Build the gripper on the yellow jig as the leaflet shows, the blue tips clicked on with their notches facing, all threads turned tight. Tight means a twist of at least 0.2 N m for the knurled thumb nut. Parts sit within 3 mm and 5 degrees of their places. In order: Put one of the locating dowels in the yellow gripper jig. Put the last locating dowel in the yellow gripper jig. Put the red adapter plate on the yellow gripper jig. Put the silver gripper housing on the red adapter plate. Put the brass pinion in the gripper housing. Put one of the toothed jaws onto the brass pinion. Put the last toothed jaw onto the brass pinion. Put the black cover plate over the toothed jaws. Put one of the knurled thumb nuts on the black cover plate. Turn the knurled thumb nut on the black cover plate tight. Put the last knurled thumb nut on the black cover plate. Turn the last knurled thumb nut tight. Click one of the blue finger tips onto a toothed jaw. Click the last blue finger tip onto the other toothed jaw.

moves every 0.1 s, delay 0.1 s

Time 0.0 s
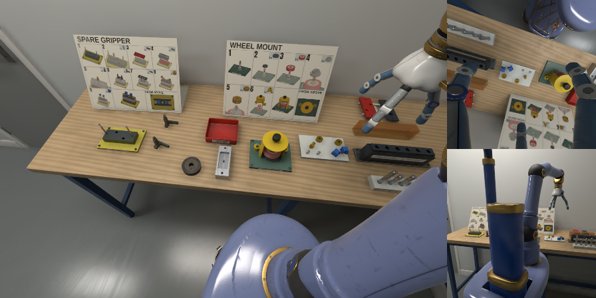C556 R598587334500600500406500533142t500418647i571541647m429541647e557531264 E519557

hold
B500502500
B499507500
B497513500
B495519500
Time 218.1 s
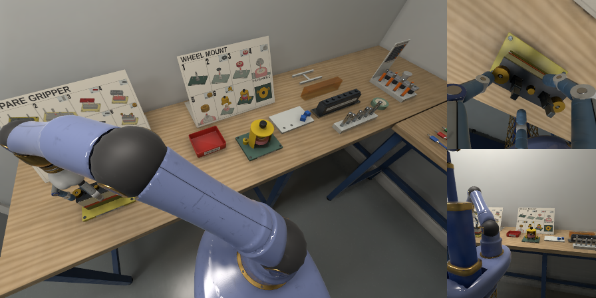C554 R397642311500600498590501544080t500446647i539523647m461522646e470557285 E486554

Rt500516499
Rt500518498
Rt500519498
Rt500520498
R501500514t500521497
R501500519t500523497
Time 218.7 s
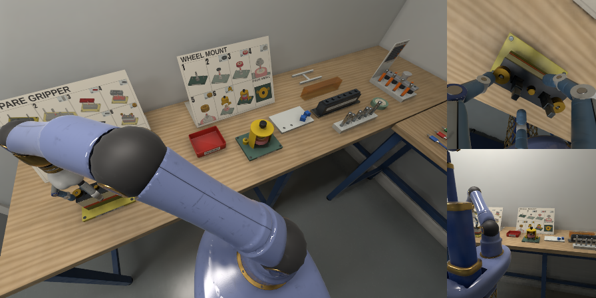C554 R396642311500600498589501545079t500448647i539523647m461522646e470558285 E486554

R501500521t500524497
R500500522t500525496
R499500522t500526496
R498500521t500527495
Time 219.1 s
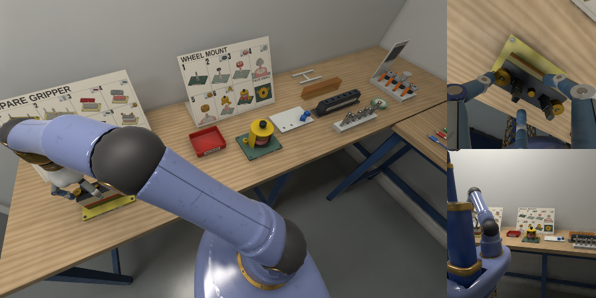C554 R395642313500600497588502547079t500448647i539523647m461522646e469559287 E486554

R499500516t500530495
R502500505t500531494
R498498496t500510498
R494500496t500486503
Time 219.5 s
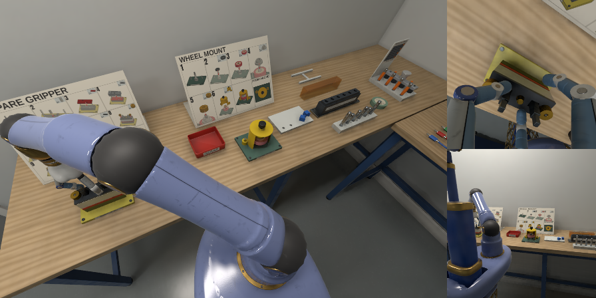C554 R394642316499600498591501542060t500476642i539523647m461522646e467561287 E486554

R496501501t500481504
R497500505t500480504
R493500501t500483503
R488500496t500489501
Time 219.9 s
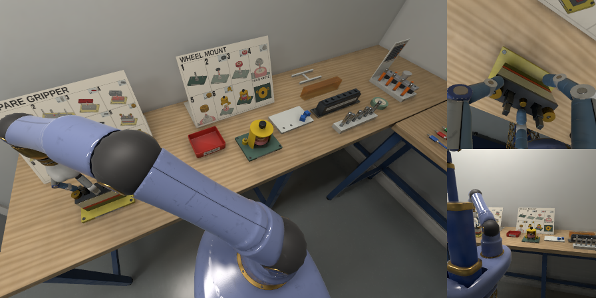C554 R392642317499600499591501542072t500457646i539523647m461522646e466562287 E486554

R489499489t500499500
R493500483t500503500
R497499485
Rt500502500
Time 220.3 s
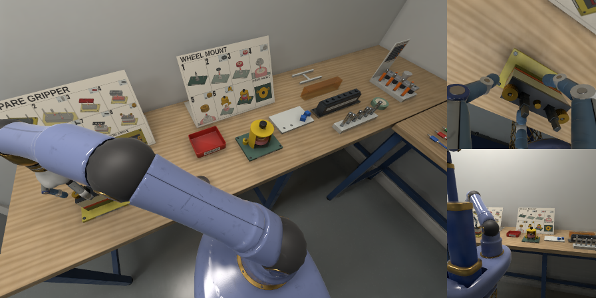C554 R388642311500600499591501542075t500454647i539523647m461522646e464565286 E486554

R500500499
hold
hold
R506500495
R513500487
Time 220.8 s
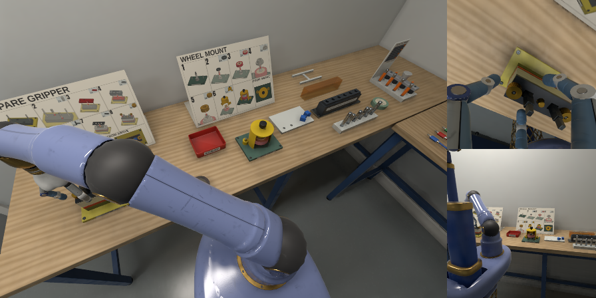C554 R388642310500600499591501542074t500455647i539523647m461522646e464565285 E486554

R517498488
R517499495
R512500503
R507500509
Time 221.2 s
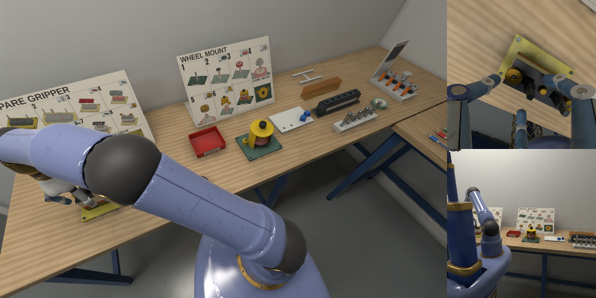C554 R394642307499600499591501542074t500455647i539523647m461522646e469558282 E486554

R503499511
R502500511
R502500512
R502500514t500504499
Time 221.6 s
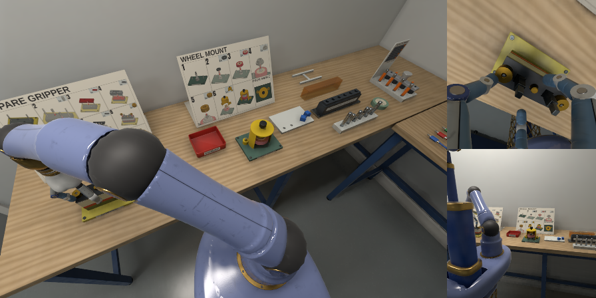C554 R396642310500600498590501543076t500451647i539523647m461522646e470557284 E486554

R501500513t500507499
R501500511t500511499
Rt500513499
Rt500515499
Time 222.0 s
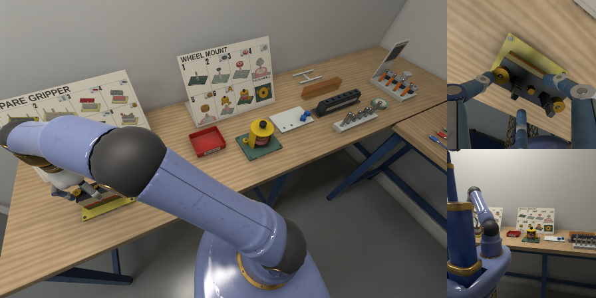C554 R396642312500600498590501544080t500446647i539523647m461522646e470557285 E486554

Rt500517499
Rt500518498
Rt500520498
R502499513t500521498
R501499518t500522497
R500500521t500523497
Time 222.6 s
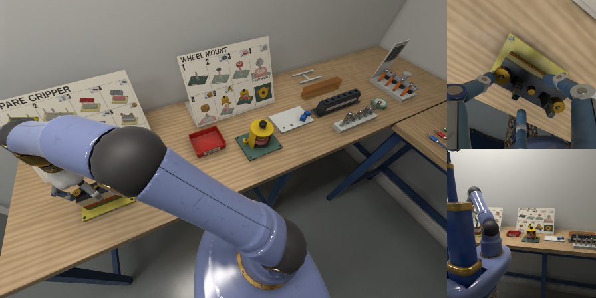C554 R396642312500600498589501545079t500448647i539523647m461522646e470558286 E486554

R500500522t500524496
R500500522t500526496
R499500521t500527495
R500501514t500531495
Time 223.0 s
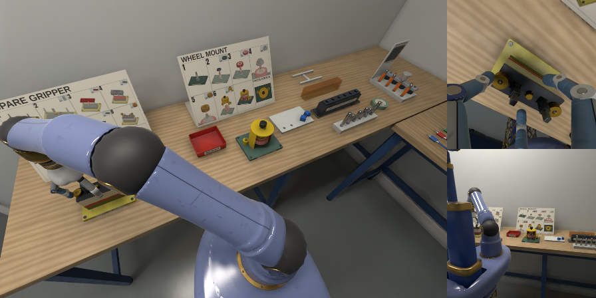C554 R395642314499600498589502546080t500446647i539523647m461522646e469559287 E486554

R502500504t500530494
R497498496t500504499
R494500496t500485504
R496500499t500481504
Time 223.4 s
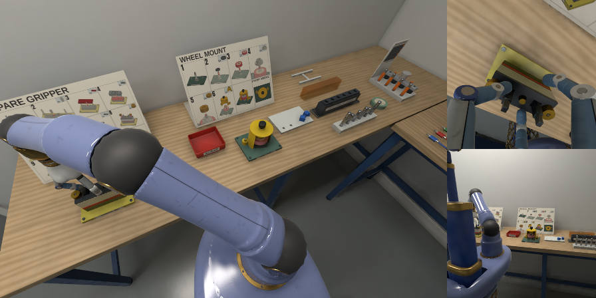C554 R393642316500600499591501542062t500473643i539523647m461522646e467561287 E486554

R497500503t500481504
R493501502t500482503
R489500497t500487501
R489499491t500498500
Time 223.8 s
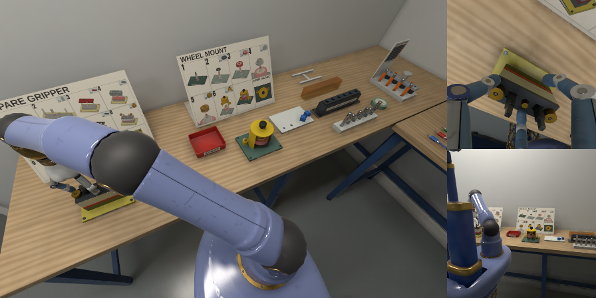C554 R391642316500600499591501542075t500453647i539523647m461522646e466563287 E486554

R492500484t500503500
R496500484
R499499491t500503500
hold
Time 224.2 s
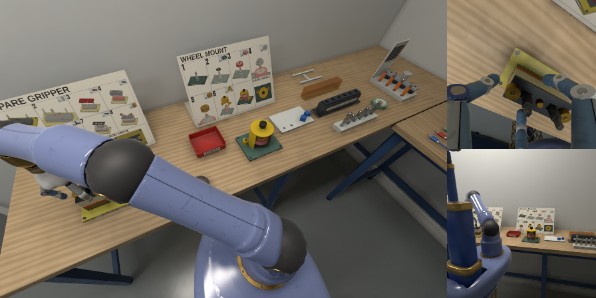C554 R388642311500600499591501542075t500454647i539523647m461522646e464565285 E486554

hold
R507500493
R514500486
R517498489
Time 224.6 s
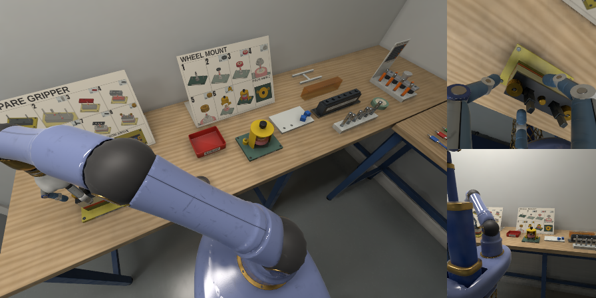C554 R390642308500600499591501542074t500455647i539523647m461522646e465563284 E486554

R516499497
R511500505
R506500510
R502499512
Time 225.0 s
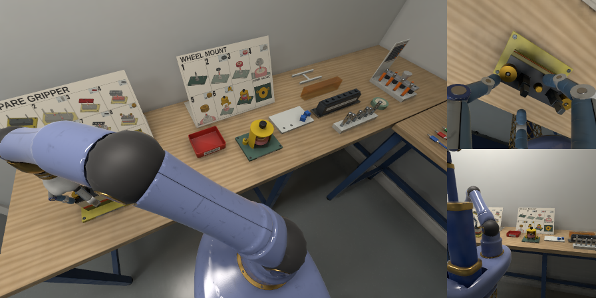C554 R396642308499600499591501542074t500455647i539523647m461522646e470557282 E486554

R502500511
R502500513
R502500514t500505499
R502500513t500508499
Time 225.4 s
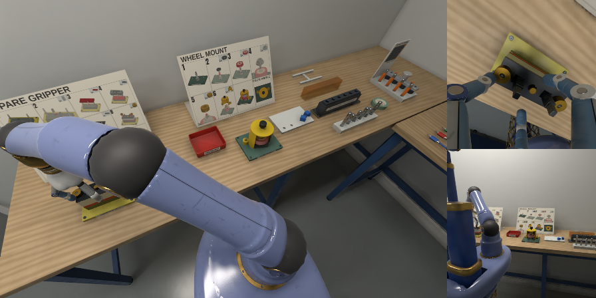C554 R396642311500600498590501544079t500448647i539523647m461522646e470557285 E486554

Rt500511499
Rt500514499
Rt500516499
Rt500518498
Rt500519498
R501499511t500521497
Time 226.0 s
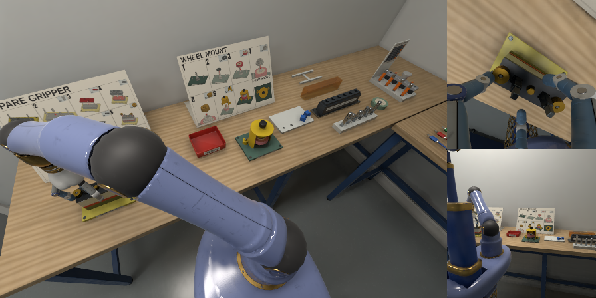C554 R397642311500600498589501545080t500447647i539523647m461522646e470557285 E486554

R501499515t500522497
R501500520t500523497
R501500522t500524497
R500499523t500525496
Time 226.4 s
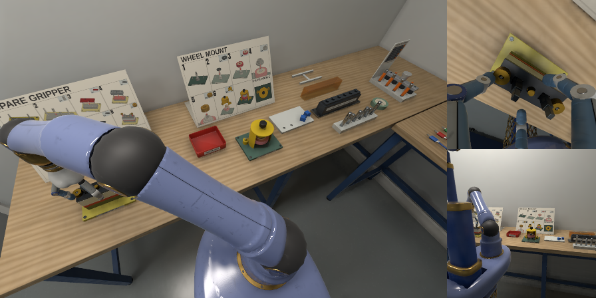C554 R396642312500600497589501546079t500447647i539523647m461522646e469558286 E486554

R499499522t500527496
R498500520t500529495
R501501511t500532495
R501500499t500526494
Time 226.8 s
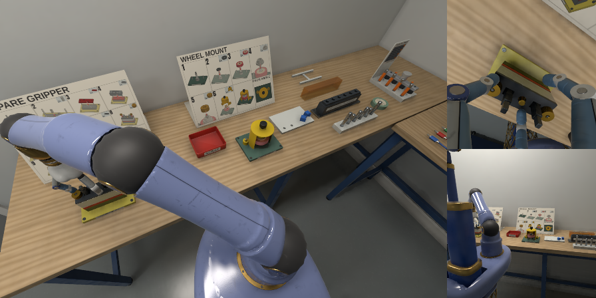C554 R395642316500600498590501543068t500464645i539523647m461522646e468560286 E486554

R496499495t500493502
R495500497t500482504
R496499501t500481504
R495500503t500482503
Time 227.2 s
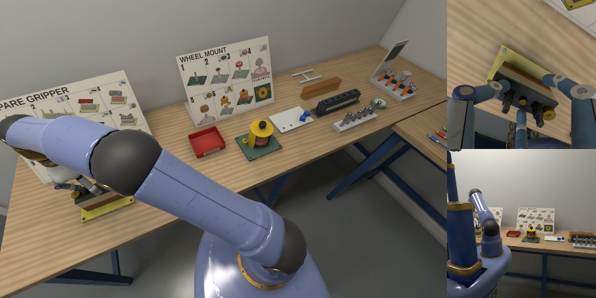C554 R393642316500600499591501542064t500469644i539523647m461522646e467561286 E486554

R492501501t500485502
R488500496
R489499488t500499500
R493500482t500503500
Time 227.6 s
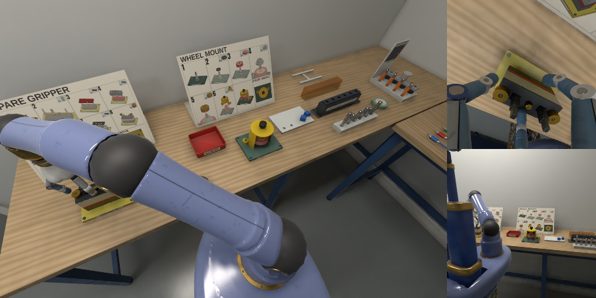C554 R390642316500600499591501542076t500451647i539523647m461522646e464565287 E486554

R498499486t500504500
R500499494
hold
hold
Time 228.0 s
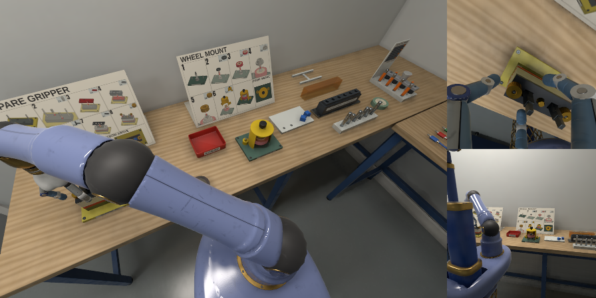C554 R388642310500600499591501542074t500455647i539523647m461522646e464564285 E486554

R500490500t500502500i498499500m501499500
R502480501t500507500i494496500m506496500
R511473506500497500500t500512500i490494500m510494500
R522471511500493500500t500513500i489494500m510494500
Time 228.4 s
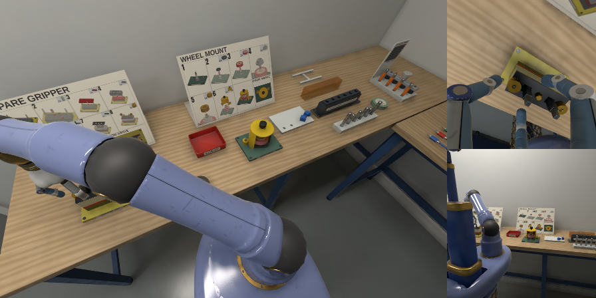C554 R389636311500600499591501542066t500459647i536521647m464520646e465563285 E486554

R535474517500488500500t500513500i489494500m510494500
R544479522500485500500t500503499i497498499m503499499
R549484525500484499500t500506498i492495498m508496498
R551487525500483499500t500502500i497498500m503499500
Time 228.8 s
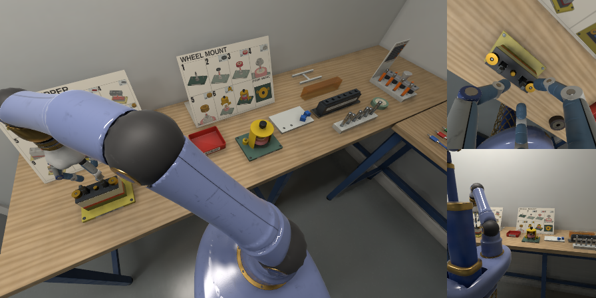C554 R405626319499600499581502558043t500471646i526515646m474515646e476552286 E486554

R552490525500483499500
R552492525500483499500t500501500i499499500m501499500
R552494525499483499500t500506498i492496497m507496498
R552495525499482499500t500501500i499500500m501499500
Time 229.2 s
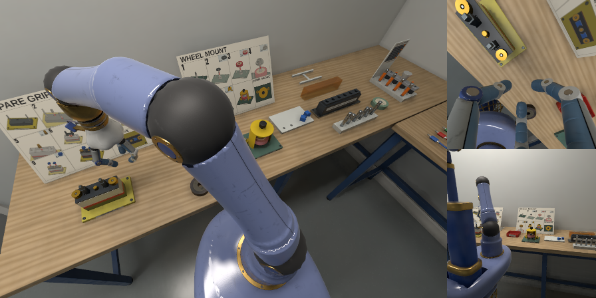C554 R424622329499600499566501575037t500474647i523513646m477514646e492541288 E486554

R552496526500482499500t500499501i501501501
R552497526500483500500t500497501
R553497526500483500500i502501501
R552498525500483499500m499501501
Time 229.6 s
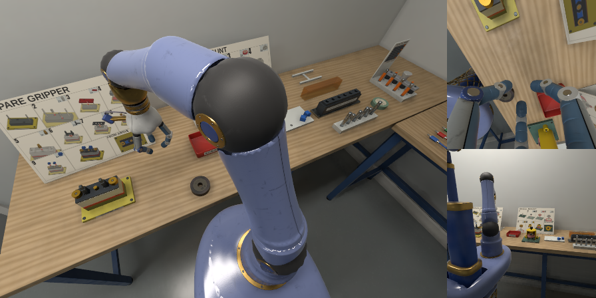C554 R450621341499600499541502591034t500475647i522513646m478512646e505536288 E486554

R552499525500483499500
R551499525500483499500
R552500525500482499500
R552501525500482499500
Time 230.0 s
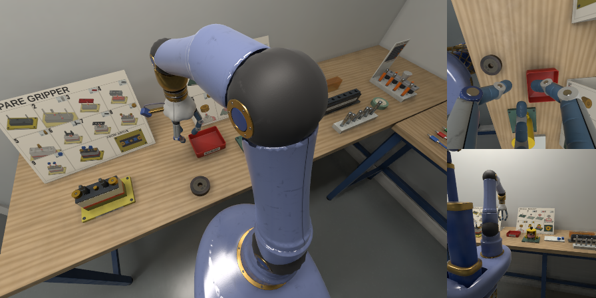C554 R472620352499600499516501599036t500474646i522513647m477513647e514534288 E486554

R552501525500483500500
R552502525500483500500
R552503525500482500500
R551503526500482499500
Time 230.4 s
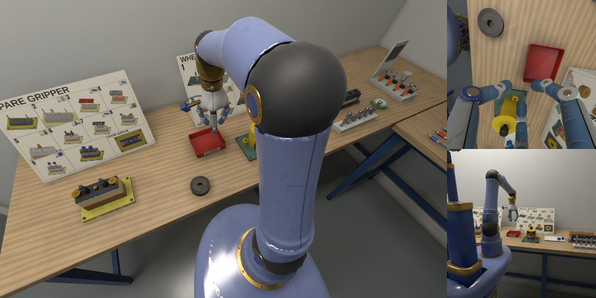C554 R495621364499600499490501599036t500474646i522513647m477513647e519533290 E486554

R551503525500483499500
R551505525500483500500
R551505525501483500500
R552506525501483500500
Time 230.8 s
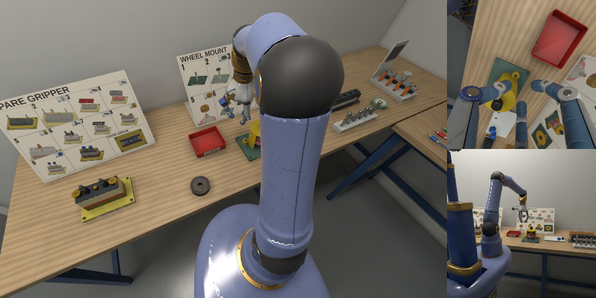C554 R517623375499600498464501593036t500474646i522513647m477513647e522535297 E486554

R551507525501483500500
R551508525500482499500
R551509524500483499500
R551510524501483500500
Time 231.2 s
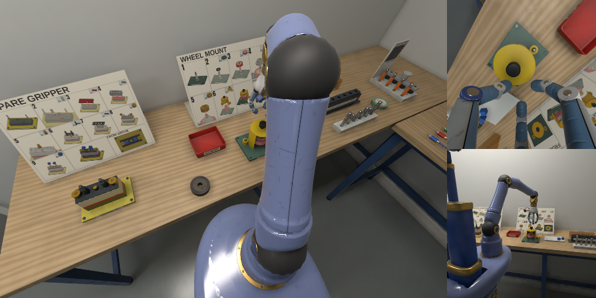C554 R539626386499600498441501581036t500474646i522513647m477513647e527540308 E486554

R551511525501483500500
R550512525501483500500
R549514525501483500500
R549517524501483499500
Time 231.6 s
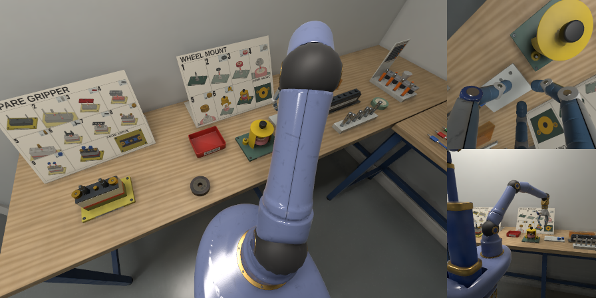C554 R562631396499600498423500564036t500474646i522513647m477513647e536548321 E486554

R549521524501484499500
R546524523501484500500
R540528520501486500500
R533532517501489499500
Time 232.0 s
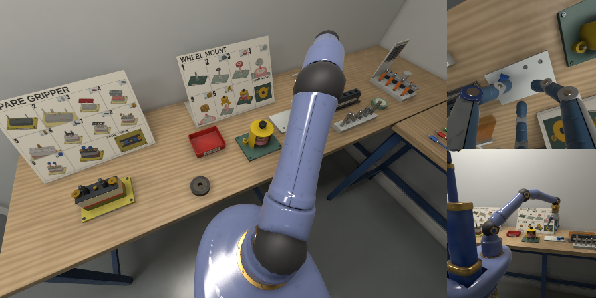C554 R582640406499600498410500543036t500474646i522513647m477513647e549563333 E486554

R520529512501493499500
R509522506501496500500
R502512502
hold
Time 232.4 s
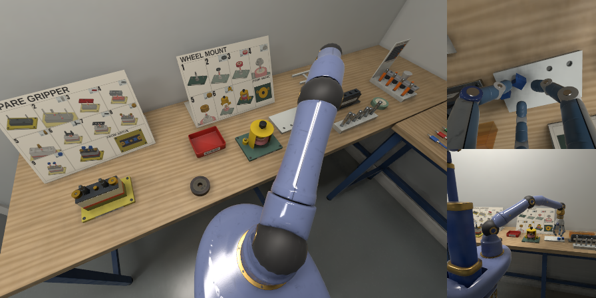C554 R590651410499600498406500535036t500474646i522513647m477513647e556575339 E486554

hold
R499500500
R500501500
R500506499501500500500
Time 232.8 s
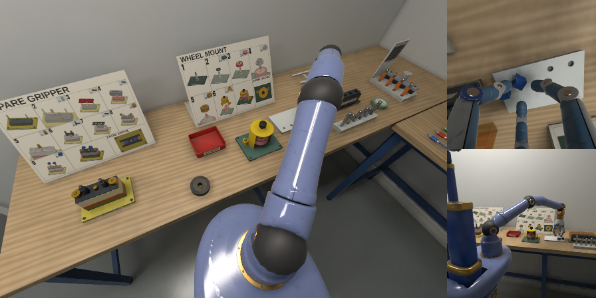C554 R590652411499600499406500534036t500474646i522513647m477513647e556575339 E486554

R500512499502499500500
R500513499
R500511499
R500510499
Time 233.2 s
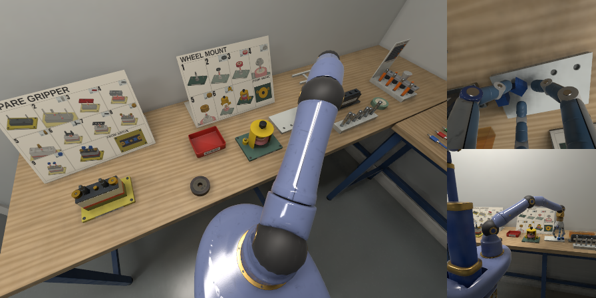C554 R590657410499600500406499534036t500474646i522513647m477513647e557575339 E486554

R500509500
R500505500
hold
R500500500
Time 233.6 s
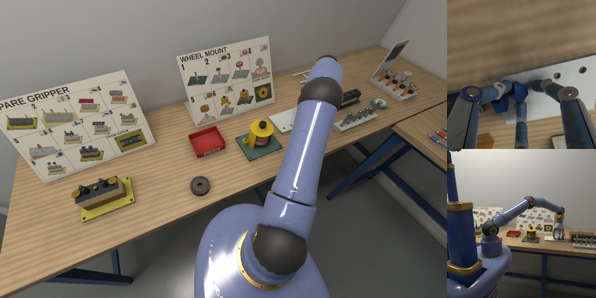C554 R590660410499600500406499534036t500474646i522513647m477513647e557576339 E486554

hold
R500500500t500502500i497498500m503498500
Rt500505500i495497500m505497500
hold
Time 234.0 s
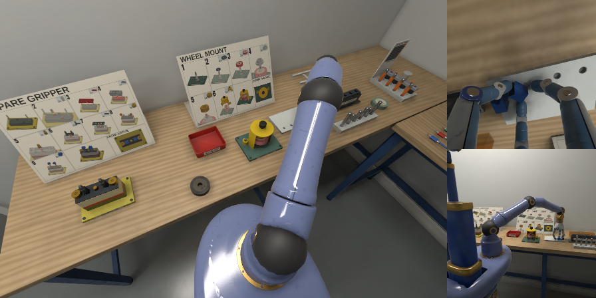C554 R590660410499600500406499534033t500475646i521512647m478513647e557576339 E486554

Rt500505500i495497500m505497500
Rt500505500i495497500m505497500
Rt500505500i495497500m505497500
Rt500501500i498499499m502499499
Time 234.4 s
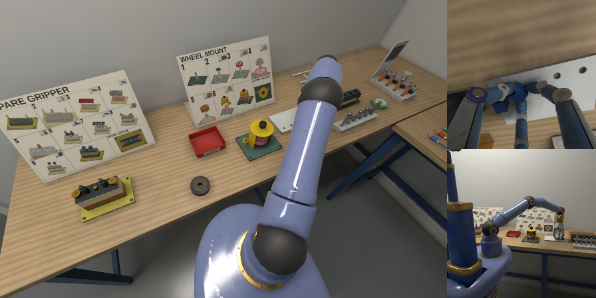C554 R590660410500600500406499534022t500481647i516509647m483510647e557576339 E486554

Rt500504498i494497497m506496497
Rt500507496i490494494m510494494
Rt500509496i488493494m512493494
Rt500508496i489494494
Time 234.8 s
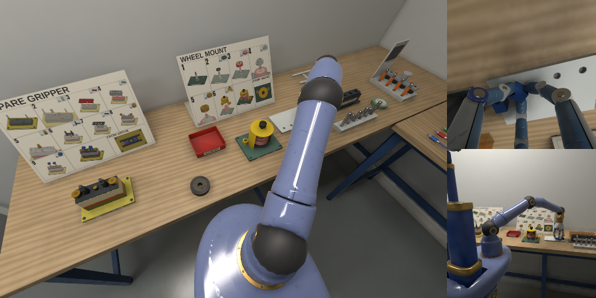C554 R590660410499600500406499534019t500482646i515508646m484509647e557576339 E486554

hold
hold
R499489500
R497478499500501500500
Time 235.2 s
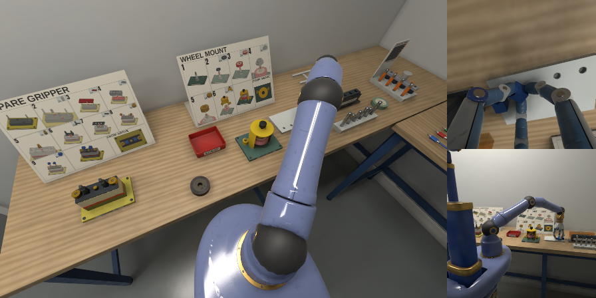C554 R590659410499600500406499534019t500482646i514508646m484509647e557576339 E486554

R487469497500505500500
R475463494500508500500
R463465491500512500500
R455471489500515500500e468469485
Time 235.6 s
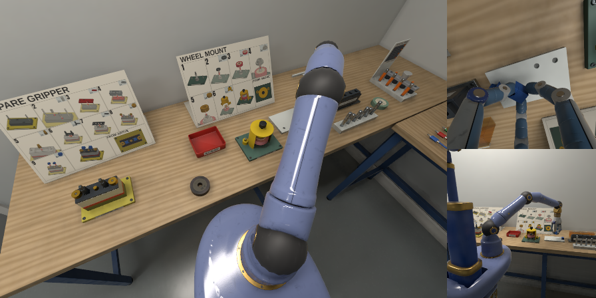C554 R583646408500600501409499542019t500482646i514508646m484509647e552568336 E486554

R450476487499516500500
R448479486499516500500
R448483485499517501500t500507497i490496495m512494494
R448485484499518501500
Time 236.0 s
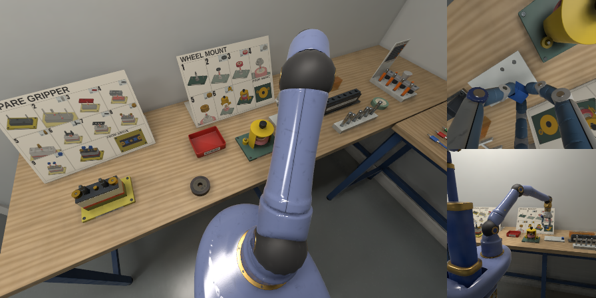C554 R561636403500600501422499562019t500482646i514508646m484509647e539555328 E486554

R446487483499518500500
R446488481499518500500
R447490481499518501500
R447491481499518501500
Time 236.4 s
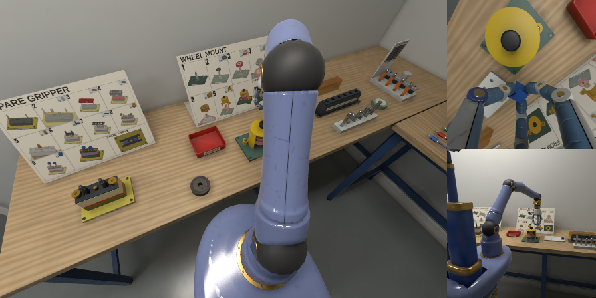C554 R538630395500600501441499581019t500482646i514508646m484509647e528546318 E486554

R448492480499518500500
R448492479499518500500
R448493478499518501500
R448495478499518501500
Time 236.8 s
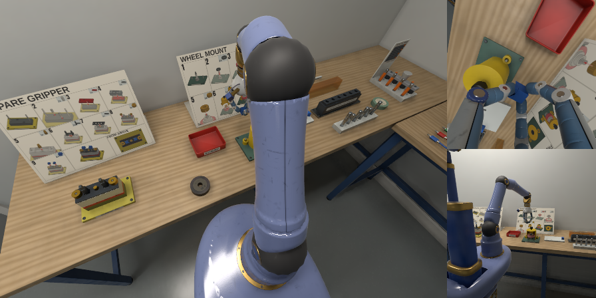C554 R515627386500600500466500594019t500482646i514508646m484509647e519541309 E486554

R448495477499518500500
R449495476500518500500
R450496475500518501500
R450496474499518501500
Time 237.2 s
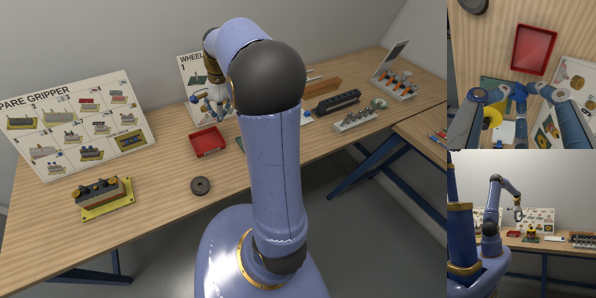C554 R496625377500600500489500599019t500482646i514508646m484509647e514538301 E486554

R451497474499518500500
R450497474500518500500
R451497473500518501500
R452498472499518501500i489497495
